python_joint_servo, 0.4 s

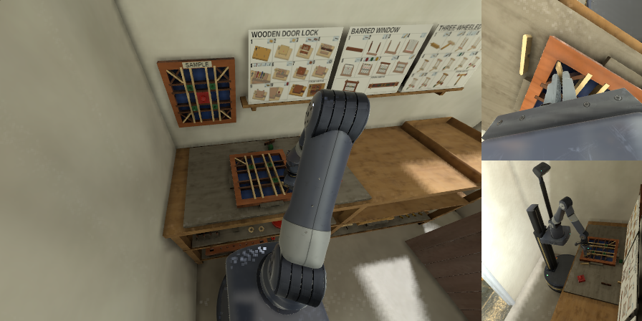R joints 22 43 103 -17 32 127, 425 -184 75, 1 -17 -99, -71 70 -12, 7. Torso joints 545. Base. Head -8 48. Camera 19 141 769, 66 -10 -74, -15 -99 0
arm.servo_j([0.382, 0.743, 1.791, -0.296, 0.557, 2.220])
arm.gripper.move(0.007)
torso.move(0.545)
base.move(0.000, 0.000, 0.000)
head.move(-0.148, 0.836)

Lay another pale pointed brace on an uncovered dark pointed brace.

arm.servo_j([0.423, 0.786, 1.717, -0.148, 0.654, 2.043])
arm.gripper.move(0.000)
